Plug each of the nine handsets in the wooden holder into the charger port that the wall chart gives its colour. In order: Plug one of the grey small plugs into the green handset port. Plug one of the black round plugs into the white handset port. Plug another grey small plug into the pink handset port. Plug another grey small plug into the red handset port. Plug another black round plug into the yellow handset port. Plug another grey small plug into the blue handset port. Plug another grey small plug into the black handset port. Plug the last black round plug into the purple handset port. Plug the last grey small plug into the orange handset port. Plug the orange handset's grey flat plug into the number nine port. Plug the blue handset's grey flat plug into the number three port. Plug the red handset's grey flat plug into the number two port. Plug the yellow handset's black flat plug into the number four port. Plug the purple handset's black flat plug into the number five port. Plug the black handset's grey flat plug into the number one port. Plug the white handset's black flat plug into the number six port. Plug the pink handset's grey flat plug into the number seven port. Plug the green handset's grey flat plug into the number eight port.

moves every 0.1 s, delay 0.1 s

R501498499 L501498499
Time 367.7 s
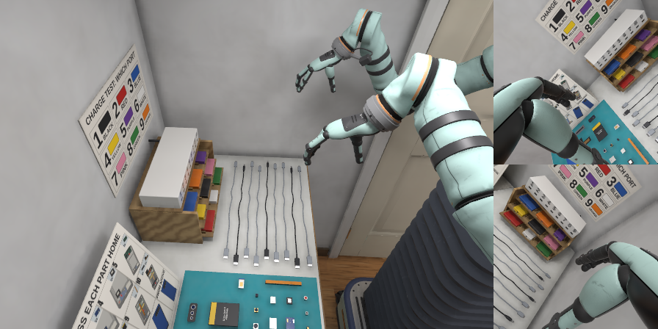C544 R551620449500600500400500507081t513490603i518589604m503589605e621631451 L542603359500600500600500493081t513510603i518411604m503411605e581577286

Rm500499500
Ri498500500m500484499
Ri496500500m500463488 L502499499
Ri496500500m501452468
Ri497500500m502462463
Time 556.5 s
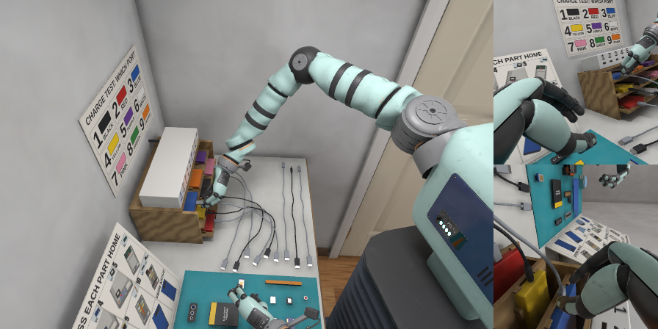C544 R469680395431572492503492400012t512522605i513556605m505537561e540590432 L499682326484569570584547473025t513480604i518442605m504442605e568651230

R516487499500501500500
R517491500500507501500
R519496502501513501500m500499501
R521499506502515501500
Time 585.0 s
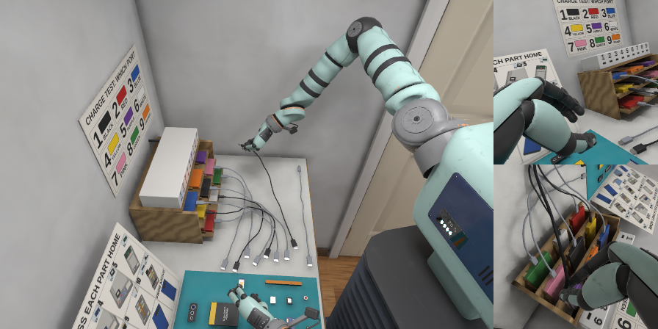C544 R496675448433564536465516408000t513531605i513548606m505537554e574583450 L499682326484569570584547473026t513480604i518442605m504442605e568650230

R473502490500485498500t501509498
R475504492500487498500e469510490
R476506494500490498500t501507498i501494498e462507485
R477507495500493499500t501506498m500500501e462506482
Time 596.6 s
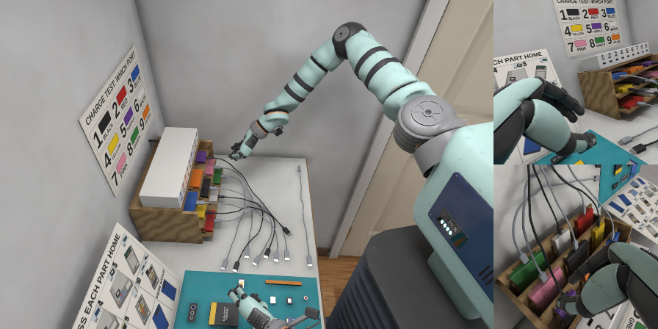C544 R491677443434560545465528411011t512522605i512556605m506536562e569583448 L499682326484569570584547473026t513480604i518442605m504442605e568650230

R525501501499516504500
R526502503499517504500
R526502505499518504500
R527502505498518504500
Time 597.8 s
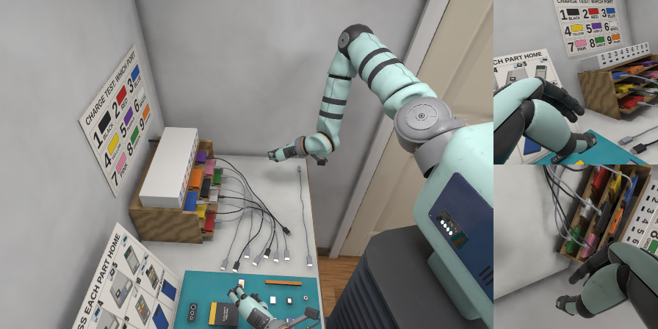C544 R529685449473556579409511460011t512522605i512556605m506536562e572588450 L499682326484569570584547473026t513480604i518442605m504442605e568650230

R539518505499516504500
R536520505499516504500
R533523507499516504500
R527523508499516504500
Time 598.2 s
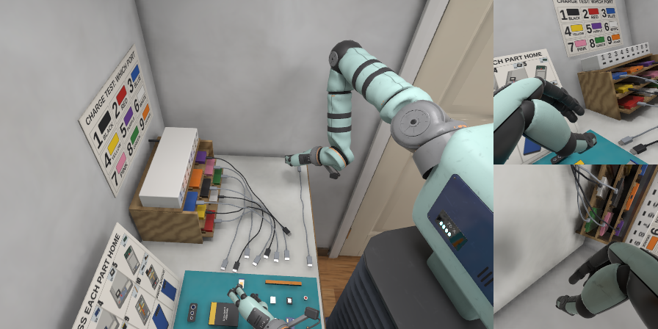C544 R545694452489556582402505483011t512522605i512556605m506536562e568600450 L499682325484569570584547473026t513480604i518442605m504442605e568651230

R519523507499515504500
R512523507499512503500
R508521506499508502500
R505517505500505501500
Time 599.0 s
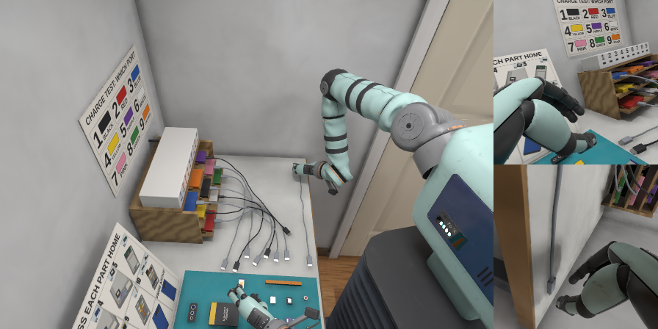C544 R553710458503557582400500504011t512522605i512556605m506536562e566616448 L499682326484569570584547473026t513480604i518442605m504442605e568651230

hold
hold
Rt500501500
R500500499
R500501500501500501500
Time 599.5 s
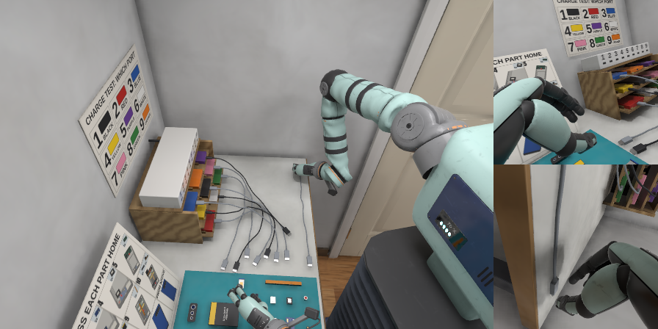C544 R553711458504558581400500505010t512523605i512556605m506536562e565616448 L499682325484569570584547473026t513480604i518442605m504442605e568651230

R501502500501499501500
R501503499500499501500
R501503499500499501500
R501503500500499501500
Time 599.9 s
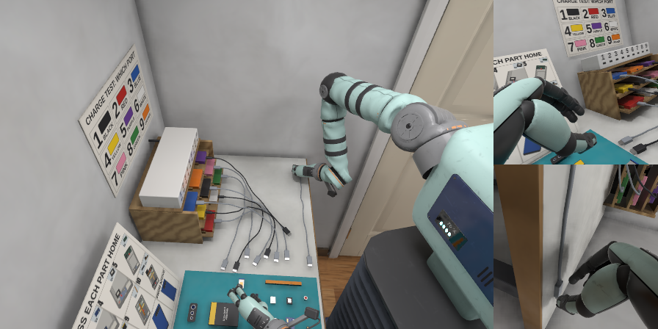C544 R552713458502557582400498504010t512523605i512556605m506536562e566618447 L499682326484569570584547473026t513480604i518442605m504442605e568651230

R501503500
R501503499500500501500
R500504499e496506496
R501504499
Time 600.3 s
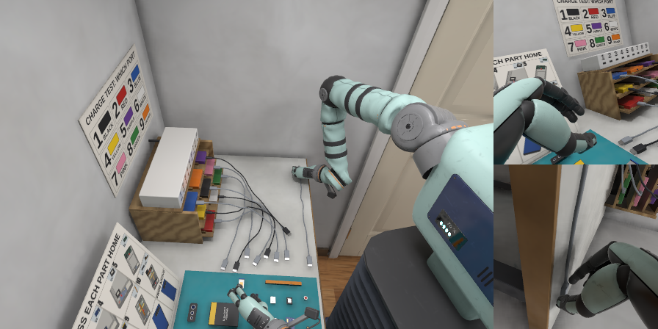C544 R552715458501557582400497503010t511523605i512556605m506536562e565621446 L499682325484569570584547473026t513480604i518442605m504442605e568651230

R501502499t502500500
R501498500
Rt503500500
Rt503500500
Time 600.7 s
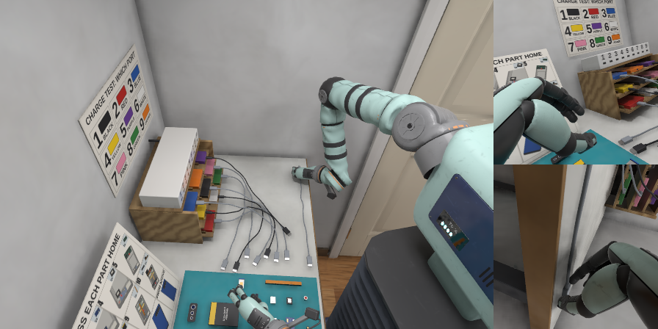C544 R552715458501557582400497503010t511523605i512556605m506536562e565621446 L499682325484569570584547473026t513480604i518442605m504442605e568650230

hold
Rt504500500
hold
Rt502506500i501494500
R501499499
Rt501506500
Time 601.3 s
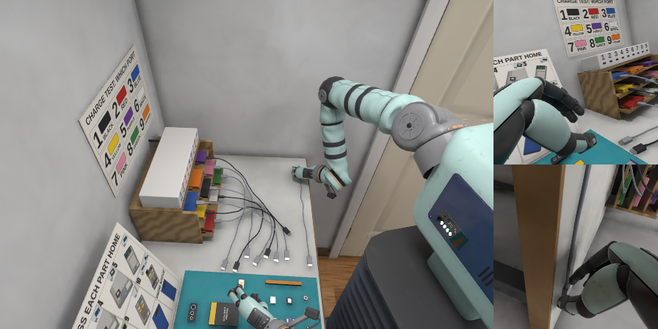C544 R552715458501557582400497503006t511526605i513553606m506536562e565621446 L499682325484569570584547473026t513480604i518442605m504442605e568650230

Rt501506500i501494500
Rt501506500i501493500
Rt501504500i501493500
Rt501505498i501494498
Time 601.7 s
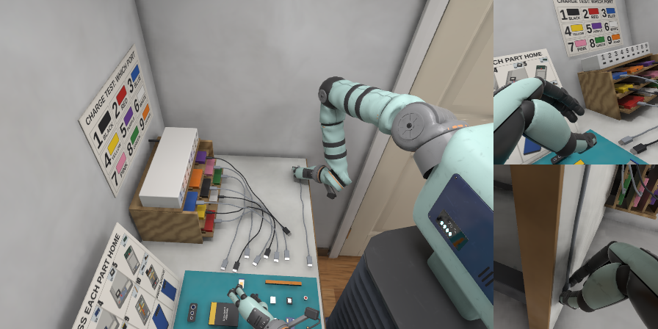C544 R552715458501557582400497503002t512529605i513550607m505536562e565621446 L499682325484569570584547473026t513480604i518442605m504442605e568650230

Rt502509497i502491496m500500498
Rt502510496i502490495m500500497
R502500500t502511497i502488496
Rm500500497
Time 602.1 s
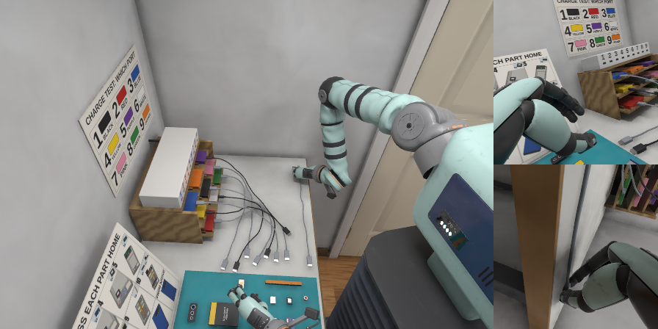C544 R552715458501557582400497503000t512530604i513550606m506536560e565621446 L499682325484569570584547473026t513480604i518442605m504442605e568650230

Rm500500497
hold
R501499500
R501497500i502487496m500500497
R502495500
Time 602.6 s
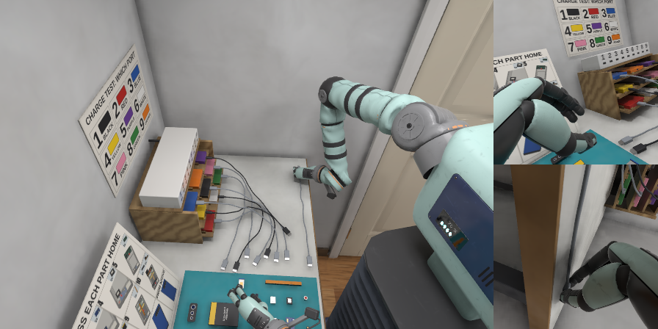C544 R552715458501557582400497503000t512530605i513550606m506537556e565620446 L499682326484569570584547473026t513480604i518442605m504442605e568651230

R501494500t501509497i502489496
R501491499t500507498i501492498m500501499
R501487498500499500500m500501501
R501484499500496500500t501507498i501493498m500500502
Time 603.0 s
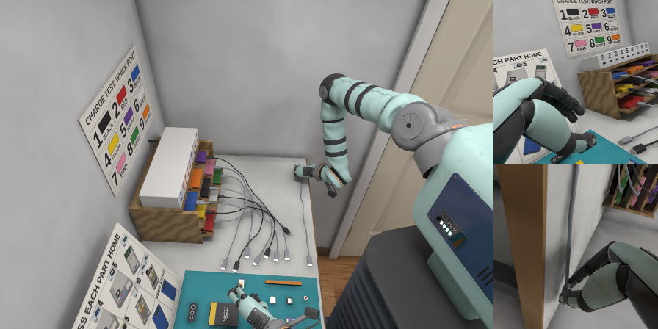C544 R552711458501557582400497503001t512529605i513549606m506537554e566617447 L499682326484569570584547473026t513480604i518442605m504442605e568650230

R501480500500492500500
R499476500500489499500
R497474500499487499500
R495472500499486499500t501509498i501492498
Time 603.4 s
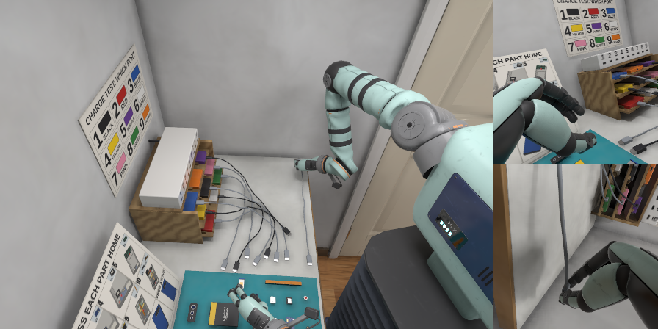C544 R551702458489558581401499487001t512529605i513549606m506537556e568607450 L499682326484569570584547473026t513480604i518442605m504442605e568650230

R493470499499484500500t501510497i501491497
R492471499499483500500t501511497i502490497m500500499
R491473499498483499500i502489496m500501498
R488475498498483499500i502488496
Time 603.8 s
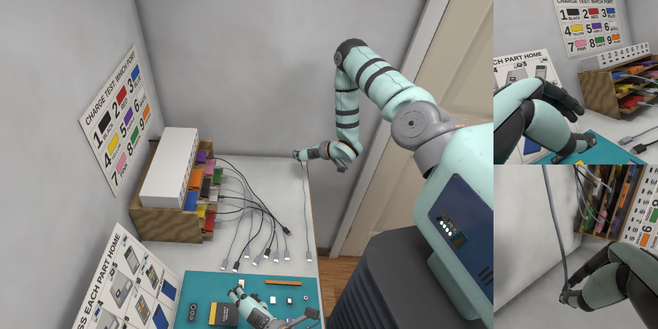C544 R546690457471560574407499464001t512530605i513549606m506537555e575592452 L499682325484569570584547473026t513480604i518442605m504442605e568650230

R485475497499482499500m500500498
R481475496499482499500m500500498
R477475493499482499500
R474476491498482500500
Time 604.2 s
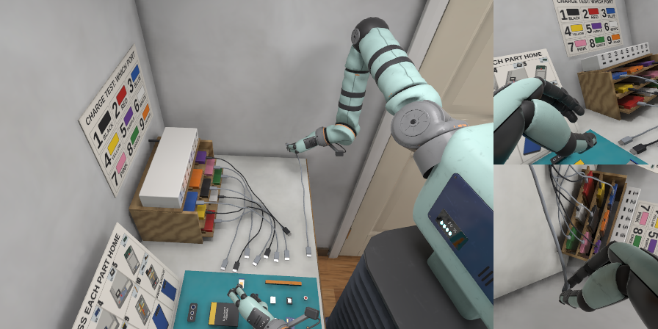C544 R537680455454562564419500441001t512529605i513549606m506538553e583579451 L499682326484569570584547473026t513480604i518442605m504442605e568650230

R472478491498483500500
R471482490499483499500
R471486489499482499500
R472490488498483499500
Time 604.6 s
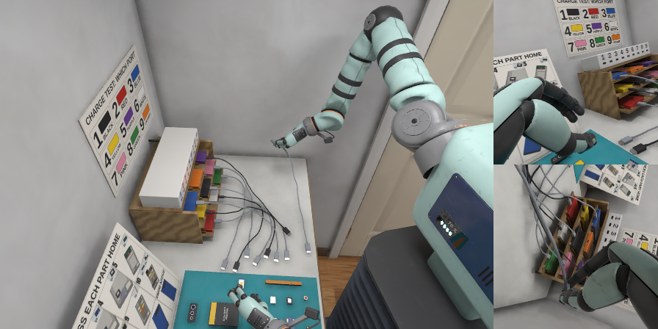C544 R524673450440564548437500422001t512529605i513549606m506538553e587574449 L499682325484569570584547473026t513480604i518442605m504442605e568650230

R472493487498484499500
R471496484499484499500t502510497i502491497
R471498481499484499500t502507498i501493498m500500501
R470499478499484500500i501494498m500500502
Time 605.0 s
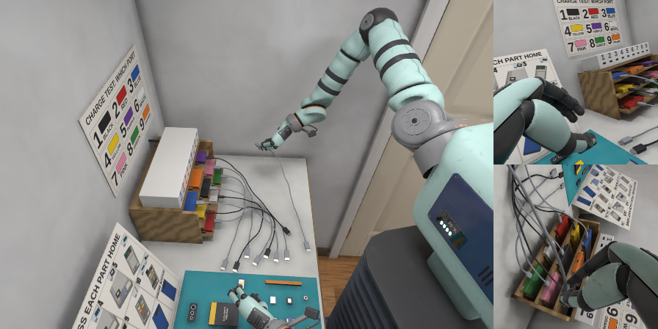C544 R511672444432566531458499409001t512529605i514549606m506538553e583577450 L499682326484569570584547473026t513480604i518442605m504442605e568650230

R469500476499485500500t501507498m500499503
R468500475498485499500t501508498
R468501474499485499500
R471501477499486499500
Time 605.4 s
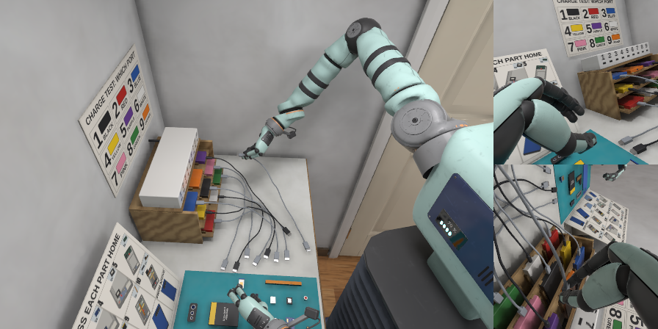C544 R496673433427567513480498402001t512530605i513549606m506537556e574584450 L499682326484569570584547473026t513480604i518442605m504442605e568650230

R478501483499489499500
R482502486499491500500t501507498m500500501e477508493
R483502487499492500500e468501487
R479502487500494500500e467500485
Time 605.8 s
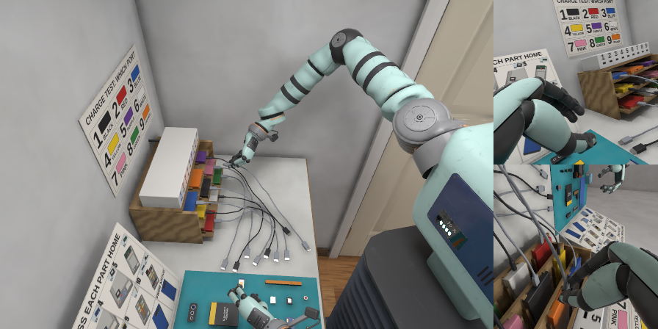C544 R486675426427568501495496400001t512530605i513549606m506537556e563587447 L499682326484569570584547473026t513480604i518442605m504442605e568651230

R476505487501496500500e467505484
R479510488e472510486
R482512490
R487510493t501508498i501491498
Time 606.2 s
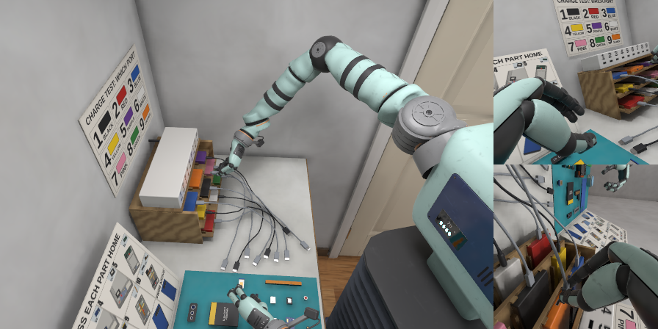C544 R476679421427568498499496400001t512530605i513549606m506537557e551591441 L499682325484569570584547473026t513480604i518442605m504442605e568650230

R491508495t501509497i501491497m500500499
R494504496t501508497
R497502497t500507498i501493498
R499500498m500500501
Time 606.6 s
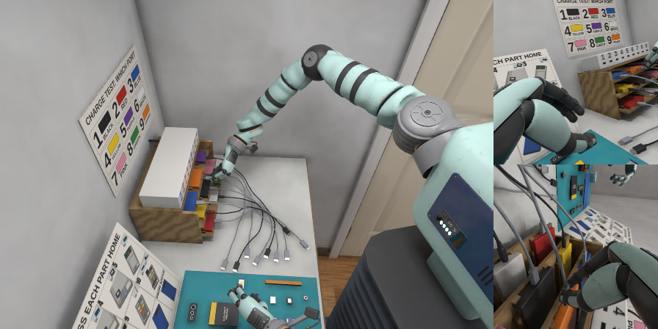C544 R472683420427568498499496400001t512529605i513549606m506537556e548594439 L499682326484569570584547473026t513480604i518442605m504442605e568650230

hold
Rt501507498
hold
hold
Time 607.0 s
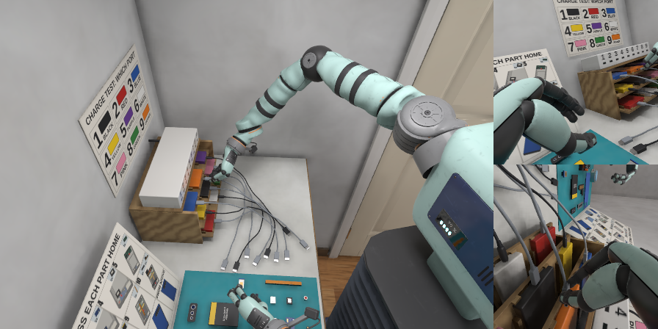C544 R472683420427568498499497400001t512530605i513549606m506537557e547594439 L499682325484569570584547473026t513480604i518442605m504442605e568650230

R499498499e495499496
R497498498e492500494
R497498498e492500494
R498498498e494500495
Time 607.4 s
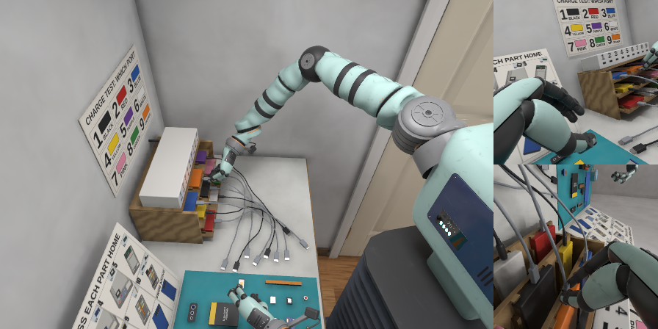C544 R471683419427568498499496400001t512530605i513549606m506537557e545594437 L499682325484569570584547473026t513480604i518442605m504442605e568650230

R499498499e495500496
R499497499e495500496
Re496501497
R499497499
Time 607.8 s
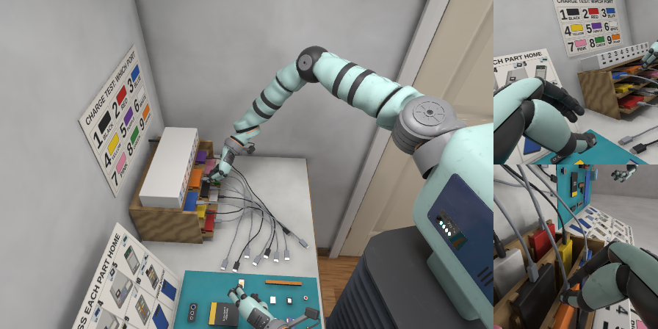C544 R470682419427568498499496400001t512530605i513549606m506537557e544593436 L499682325484569570584547473026t513480604i518442605m504442605e568650230

hold
hold
Rt500507498i502491497
R500498499t500508498m500500499
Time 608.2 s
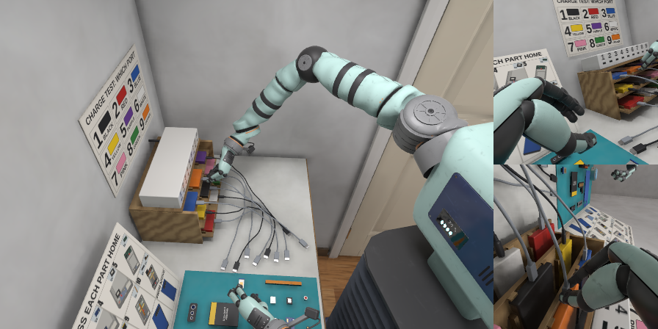C544 R470682419427568498499497400001t512530605i513549606m506537557e544593436 L499682325484569570584547473026t513480604i518442605m504442605e568650230

Rt500512496i502487495
Rt501521492i503479491
Rt503531485i505471484m500500499
Rt504534482i506468481m500501498
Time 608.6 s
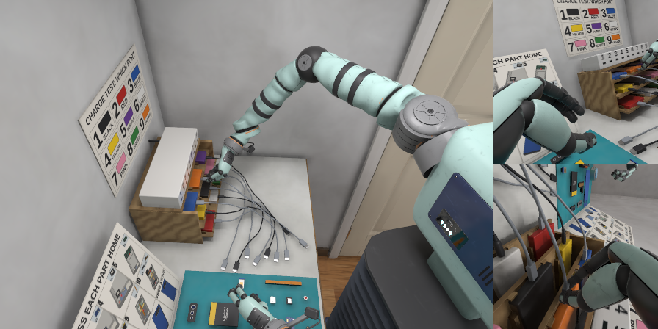C544 R470682419427568499499497400000t512530605i514548606m506537556e544593436 L499682326484569570584547473026t513480604i518442605m504442605e568650230

hold
Rt506533483m500500498
R500498498t507532483m500500498
hold
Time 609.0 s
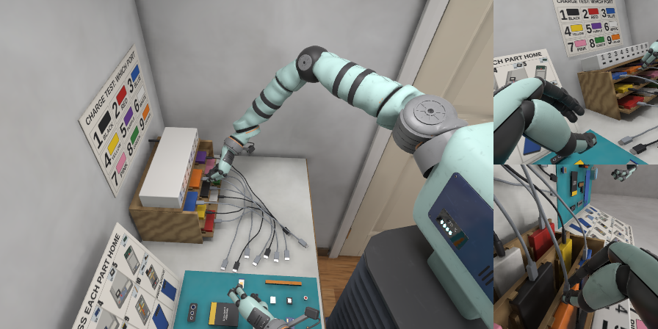C544 R470682419427568499499497400000t509531604i514548606m506537554e544593436 L499682326484569570584547473026t513480604i518442605m504442605e568650230

hold
R499498498499500501500
R498499498499500502500
R498499499498500503500
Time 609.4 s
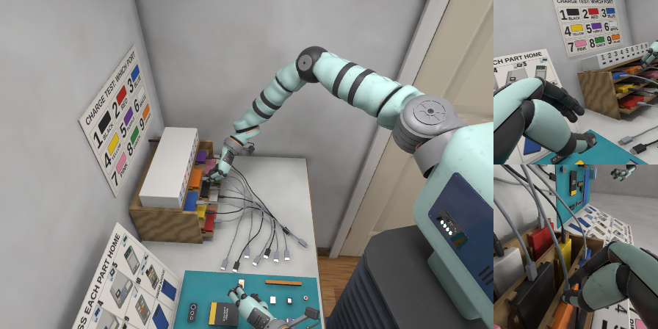C544 R470682419426567498498496400000t510531604i514548606m506537553e544594436 L499682326484569570584547473026t513480604i518442605m504442605e568650230

R497499499498500504500
R497499499498499504500
R497499499
R496499499500500501500t508532483
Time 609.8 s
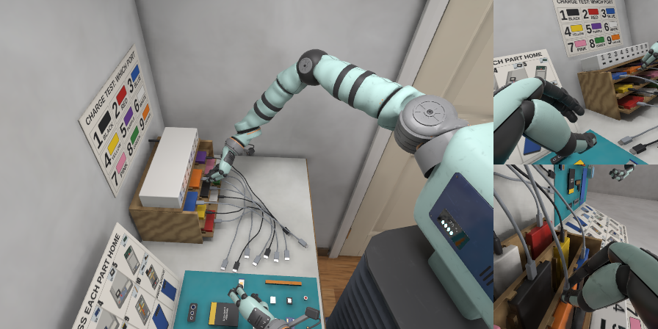C544 R469683419423564496499493400000t511531604i514548606m506537553e544596436 L499682326484569570584547473026t513480604i518442605m504442605e568650230

R496499498
R496499498
R496498499
hold
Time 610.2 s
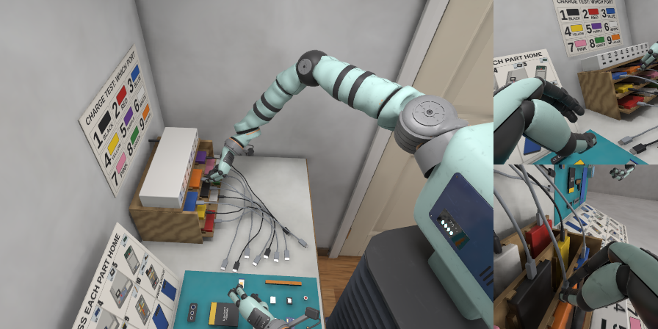C544 R469683419423564496499493400000t514531605i514548606m506537553e544596436 L499682325484569570584547473026t513480604i518442605m504442605e568650230

hold
R496499499
hold
R497499500
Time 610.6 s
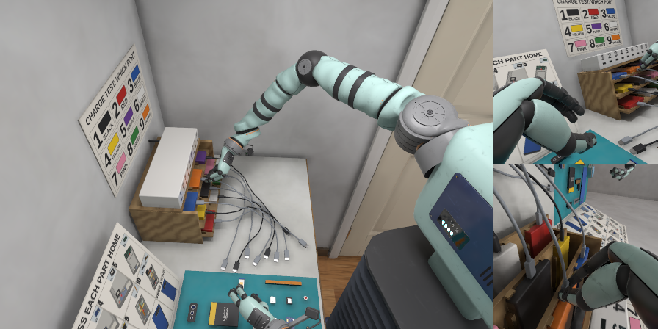C544 R468683419423564496499493400000t515531605i514548606m506537553e543597436 L499682325484569570584547473026t513480604i518442605m504442605e568650230

hold
hold
Rt502532483
R497499500501500500500
R496498500502498500500
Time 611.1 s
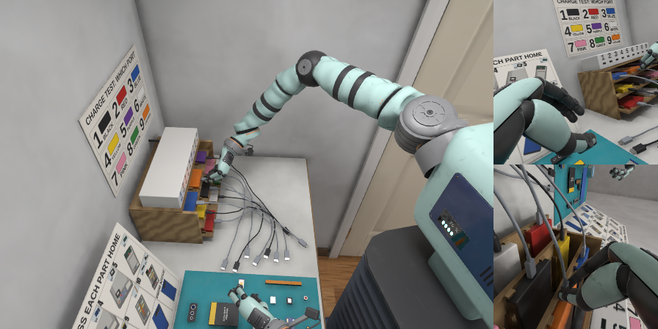C544 R468683419423564496499493400000t515531605i514548606m506537553e543596436 L499682325484569570584547473026t513480604i518442605m504442605e568650230

R495498500502498500500
hold
R496499499
hold
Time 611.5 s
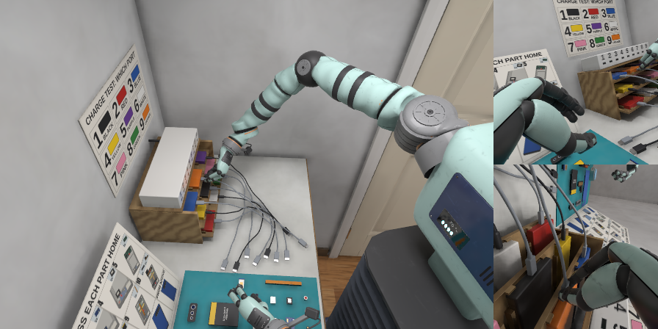C544 R468683419423564496501495400000t515531605i514548606m506537553e543596435 L499682325484569570584547473026t513480604i518442605m504442605e568650230

R496499500
R495499500
hold
R495499499
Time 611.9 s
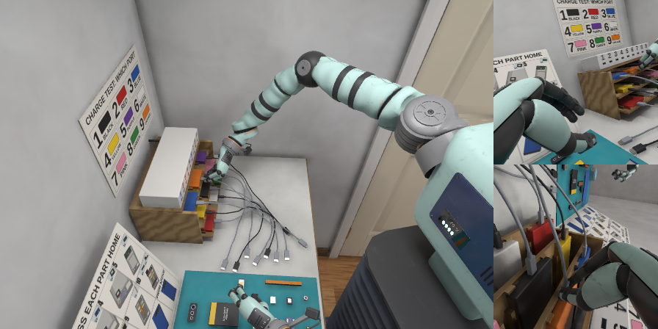C544 R468682419423564496501495400000t515531605i514548606m506537553e543597435 L499682325484569570584547473026t513480604i518442605m504442605e568650230

hold
R495499500t501532483
hold
hold
R497499499t499529486i505471484
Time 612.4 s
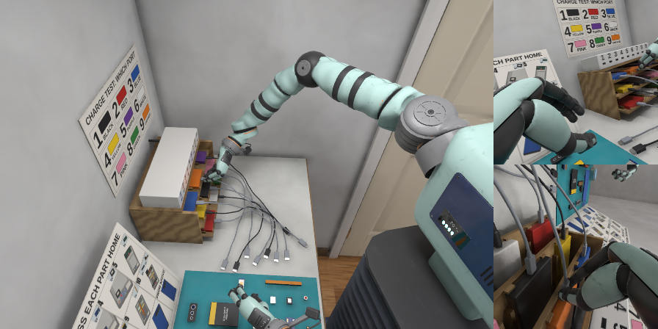C544 R467682419423564496501495400000t515531605i514548606m506537553e542597435 L499682325484569570584547473026t513480604i518442605m504442605e568650230

R499499499t498523490i504476489
R500499499t498519492i503480491
R501499499t498516494i503482493
R502498499t498514495i503484494
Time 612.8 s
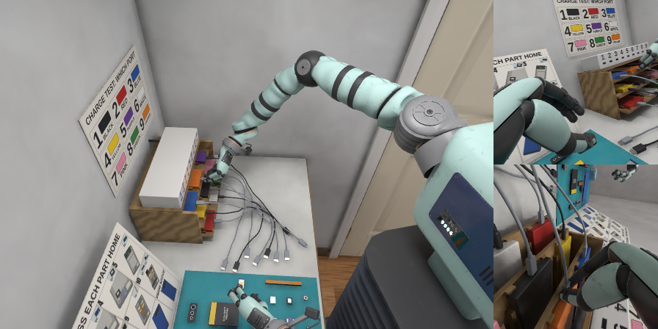C544 R468683419423564496501495400000t513531605i513549606m506537553e543596435 L499682326484569570584547473026t513480604i518442605m504442605e568650230

R503498499t498513496i503486495
R503498499t498512496i502487495
R503498499t498510497i500489496
R503498499t499510497
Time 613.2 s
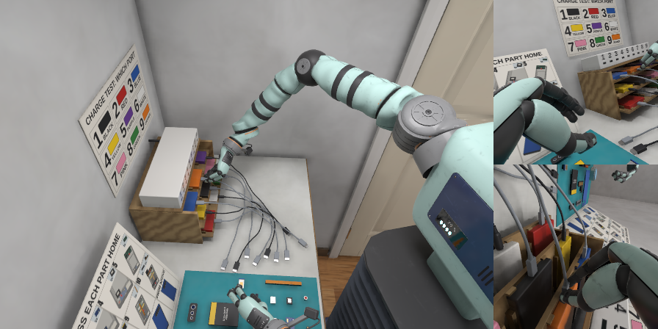C544 R468683419423564496501495400001t511530605i513549606m506537553e544596436 L499682326484569570584547473026t513480604i518442605m504442605e568650230

Rt500509498i502490497
Rt500506498i501492498m500500501
Ri501493498m500500503
hold
Rm500500503
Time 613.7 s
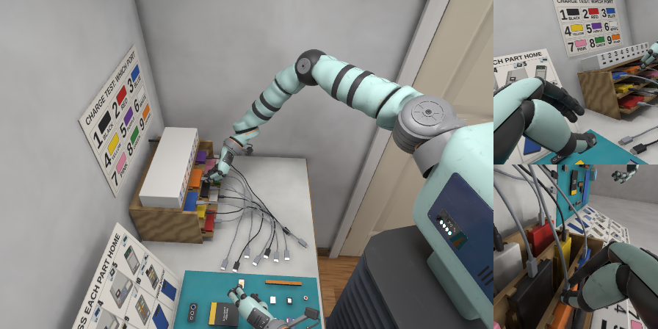C544 R469683419423564496501495400001t511529605i513549606m506537555e544596436 L499682325484569570584547473026t513480604i518442605m504442605e568650230

hold
R503498499
R504497499
R504497499
hold
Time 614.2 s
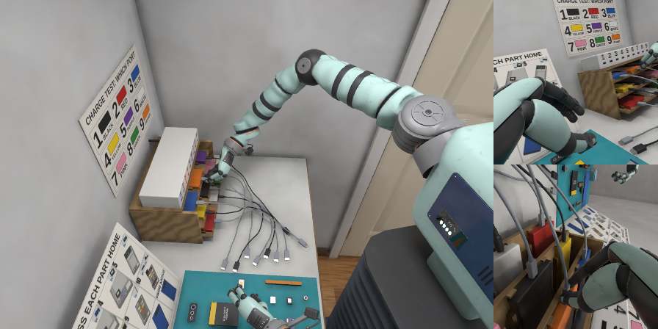C544 R469683419423564496501495400002t511529605i513549606m506537557e544595436 L499682326484569570584547473026t513480604i518442605m504442605e568650230

Rt501508498
Ri502492497
Rt502509498i502491497
Rt501505499i501495499
Rt500500499i499500500
Rt500499500i499501500
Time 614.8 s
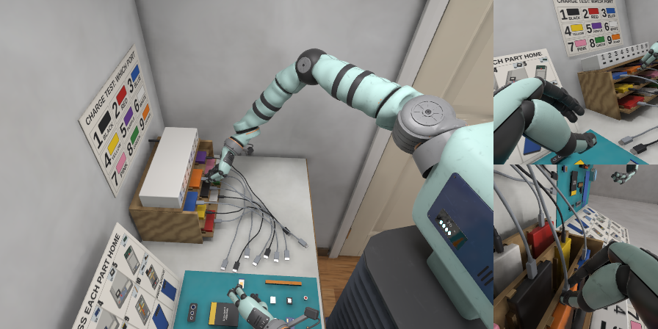C544 R469683419423564496501495400002t511529605i513550606m506537557e544595436 L499682325484569570584547473026t513480604i518442605m504442605e568650230

Rt500498500i500502500
Rt500498500i500502500
Rt500497500i500503500
Rt501494499i499507499m500500502
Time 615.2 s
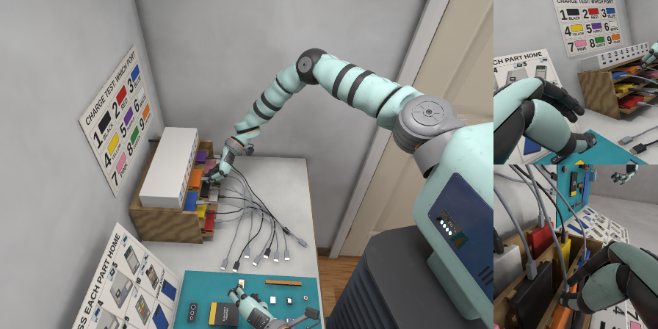C544 R469682419423564496501495400006t511526605i513552606m506537557e544595436 L499682325484569570584547473026t513480604i518442605m504442605e568650230

Rt501496500i499505499
Rt502497500i500503499
Rm499500502
Rt501500500
hold
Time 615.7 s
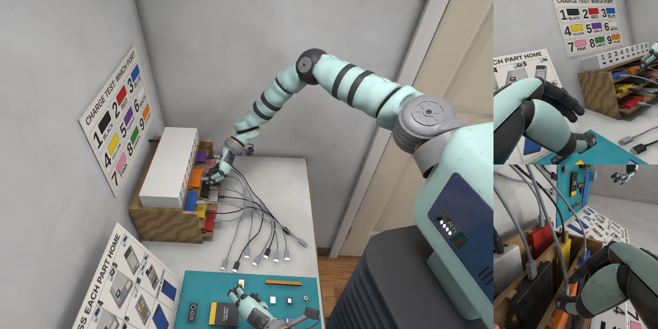C544 R469683419423564496501495400012t512522605i513556605m505537560e544595436 L499682325484569570584547473026t513480604i518442605m504442605e568650230

Rm500500502
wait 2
R502497499m500500501
R504495499
R507491499
R509488499
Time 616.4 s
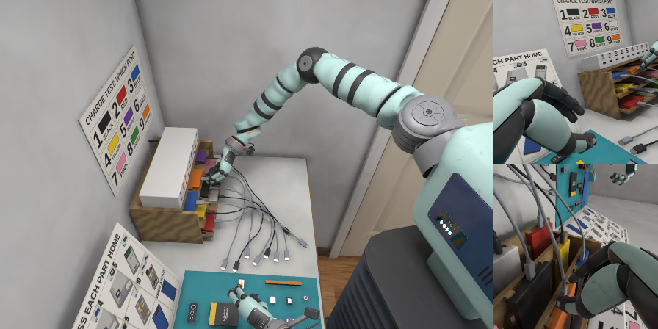C544 R471681419423564496501496400012t512522605i513556605m505537562e546594437 L499682326484569570584547473026t513480604i518442605m504442605e568650230

R512486499
R514486498e514490509
R515488497500503498500e518491511
R517490498500508496500
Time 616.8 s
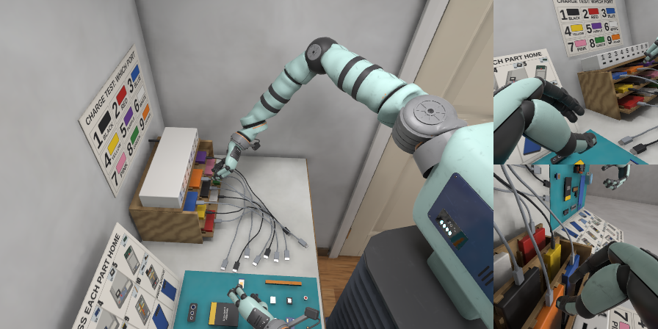C544 R476676419424565498499496400012t512522605i513556605m505537562e552589441 L499682326484569570584547473026t513480604i518442605m504442605e568650230

R518491497500512495500
R519492496499514494500
R520492495499515493500
R520492495500515493500
